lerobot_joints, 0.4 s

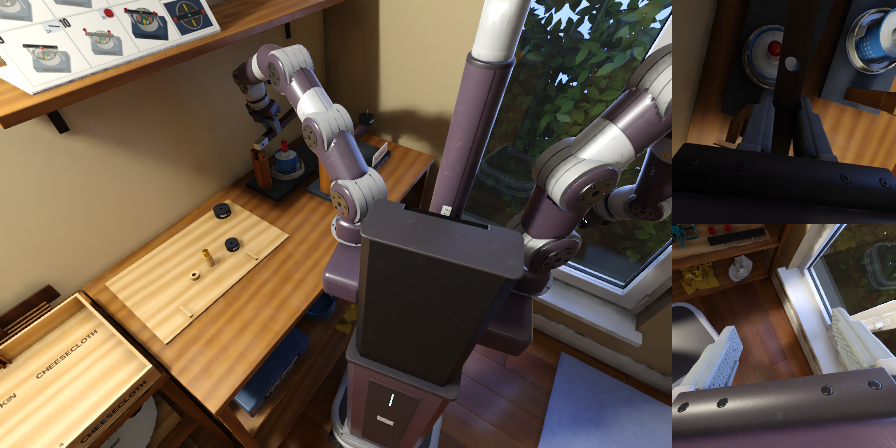R joints 58 -5 23 138 66 48 -2, 298 -279 252, 56 38 -73, 80 -46 38, 94. L joints 59 45 -1 73 -157 -56 -75, 396 614 255, 35 -4 -93, -8 -100 1, 24. Torso joints 729. Base. Camera -496 14 848, 65 27 -71, 37 -93 -2
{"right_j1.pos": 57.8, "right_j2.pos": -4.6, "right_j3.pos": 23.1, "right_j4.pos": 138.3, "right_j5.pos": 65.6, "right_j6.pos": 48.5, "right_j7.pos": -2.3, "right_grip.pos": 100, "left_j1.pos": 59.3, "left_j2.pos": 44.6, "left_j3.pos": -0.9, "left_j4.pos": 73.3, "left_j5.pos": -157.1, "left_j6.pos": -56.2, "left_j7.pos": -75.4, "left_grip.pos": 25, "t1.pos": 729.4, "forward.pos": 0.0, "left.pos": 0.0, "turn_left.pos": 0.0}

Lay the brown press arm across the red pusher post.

{"right_j1.pos": 58.0, "right_j2.pos": -4.5, "right_j3.pos": 23.2, "right_j4.pos": 138.2, "right_j5.pos": 65.5, "right_j6.pos": 48.5, "right_j7.pos": -2.5, "right_grip.pos": 100, "left_j1.pos": 58.5, "left_j2.pos": 56.4, "left_j3.pos": -3.1, "left_j4.pos": 59.7, "left_j5.pos": -157.8, "left_j6.pos": -62.2, "left_j7.pos": -81.3, "left_grip.pos": 0, "t1.pos": 729.5, "forward.pos": 0.1, "left.pos": 0.2, "turn_left.pos": 0.0}
